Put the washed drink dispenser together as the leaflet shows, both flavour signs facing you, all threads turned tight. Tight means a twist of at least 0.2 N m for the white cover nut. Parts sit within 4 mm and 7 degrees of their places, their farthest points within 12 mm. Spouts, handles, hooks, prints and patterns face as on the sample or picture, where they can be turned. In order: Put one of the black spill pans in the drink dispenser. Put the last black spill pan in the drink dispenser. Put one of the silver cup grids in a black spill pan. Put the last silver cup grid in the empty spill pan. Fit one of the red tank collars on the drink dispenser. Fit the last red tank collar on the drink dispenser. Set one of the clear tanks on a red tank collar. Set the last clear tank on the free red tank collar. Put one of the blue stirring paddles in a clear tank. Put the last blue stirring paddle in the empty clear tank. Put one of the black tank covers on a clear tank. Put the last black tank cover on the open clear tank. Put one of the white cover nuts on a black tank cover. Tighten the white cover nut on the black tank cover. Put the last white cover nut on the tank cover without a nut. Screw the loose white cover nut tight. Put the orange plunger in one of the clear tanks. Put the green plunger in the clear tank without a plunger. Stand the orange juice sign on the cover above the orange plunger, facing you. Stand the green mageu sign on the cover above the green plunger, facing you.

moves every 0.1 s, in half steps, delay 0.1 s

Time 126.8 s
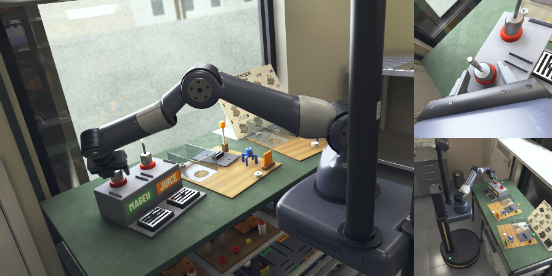C522 R408617500491574566599500513065e492544453

R513390502498508499500
R525396505497518498500
R540408508496528499540
R549430510494534501540
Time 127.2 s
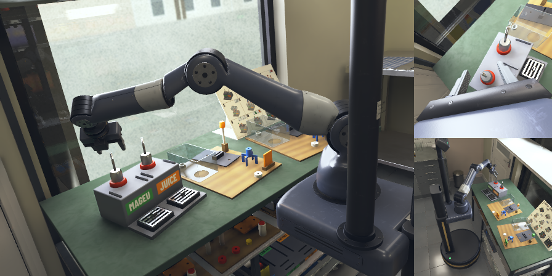C522 R411592501498575566600500503066e496536454

R552450509496536499540
R554464510496538499500
R552476509494538501500
R555484508496540502500
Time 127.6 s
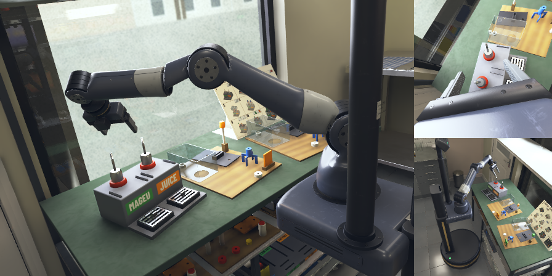C522 R422583503515578561597500476101e497534456

R553490507496538502500
R553494507494538501500
R553498507494538501500
R553502507495538504500
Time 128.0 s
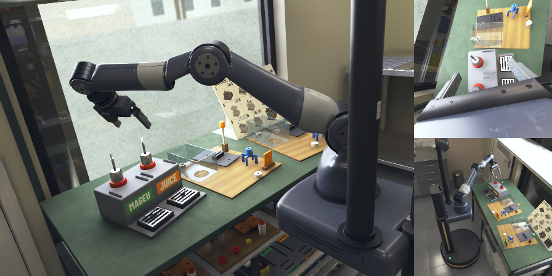C522 R433581505530581551586500449110e499533460

R553502507495538504500
R552504506495538504500
R552506506495538504500
R552504506497538505500
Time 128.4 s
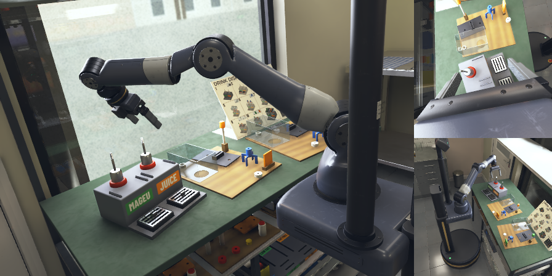C522 R444582506540583538569500427110e502529464

R552506506498540503500
R548506504498538503500
R547506506497538505500
R549504507497538505500
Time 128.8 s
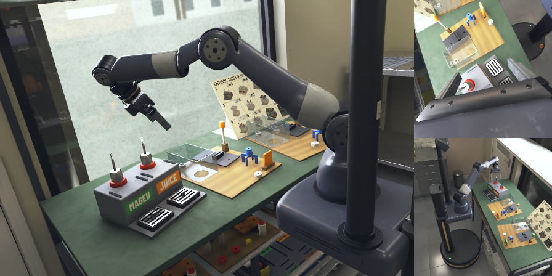C522 R453584507547585525548500412110e505526467

R549506507498538506500
R547506506498538506500
R547504506498538506500
R546504507498536506500
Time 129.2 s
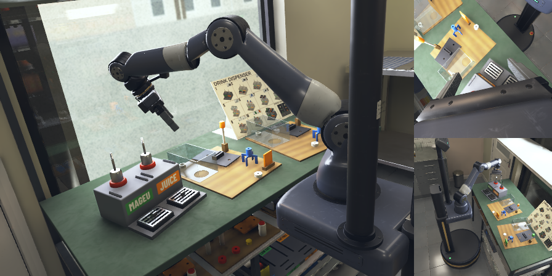C522 R464585509548587508517500401110e513519472

R548506508499538504500
R546506507501538506500
R545506509501538506500
R544504511501538506500
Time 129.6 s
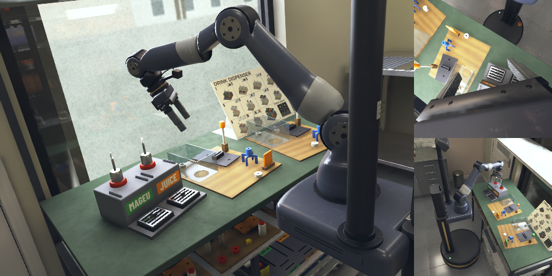C522 R472587510545589497492500400110e518515475

R541506511501538506500
R541506511501536506500
R540506513501536506500
R540504513503538507500
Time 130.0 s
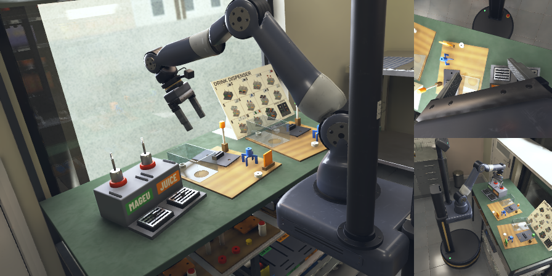C522 R482589513538591484461500408110e527510478

R539506514504538505500
R538506516504538505500
R536506518504538505500
R538504519504538505500
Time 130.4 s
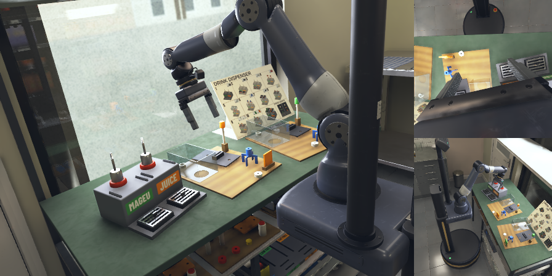C522 R489591516528593477436500423110e534506480

R536506518502538504500
R535506519505538503500
R534506521505536503500
R533506523505538503500
